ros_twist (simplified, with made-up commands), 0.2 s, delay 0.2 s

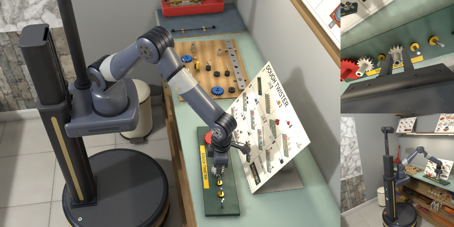R 445 -385 57, 0 1 -100, -16 -99 -1, 25. Base. Camera 192 -1176 1162, 7 70 -71, 99 -12 -2

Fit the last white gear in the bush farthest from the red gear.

twist: {linear: {x: -0.001, y: 0.007, z: 0.114}, angular: {x: 0.00, y: 0.00, z: 0.00}}
gripper: {position: 0.025}
cmd_vel: {linear: {x: 0.000, y: 0.000}, angular: {z: 0.00}}
